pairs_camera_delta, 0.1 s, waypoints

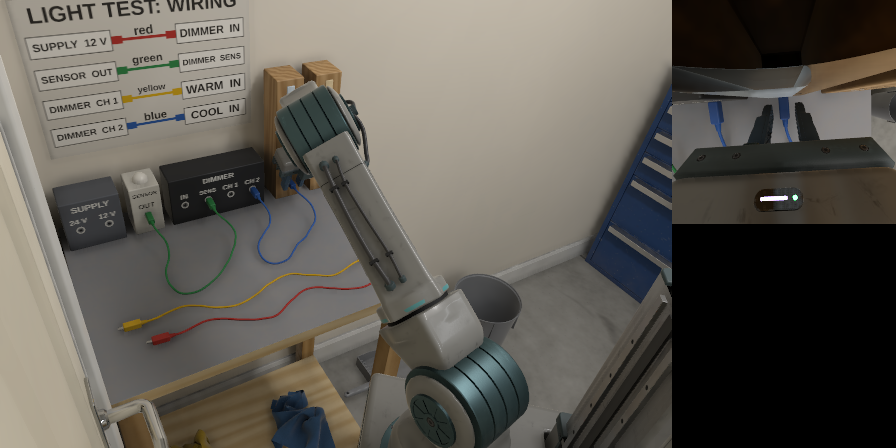R -101 -96 1253, -26 49 83, 86 -26 43, 28. Base. Camera 1616, 8 -78 -62

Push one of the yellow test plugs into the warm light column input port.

position x=+32 y=-4 z=-54 rotation rx=-1.5 ry=+11.2 rz=+9.4 | base forward=+0 left=+0 turn_left=+0.0
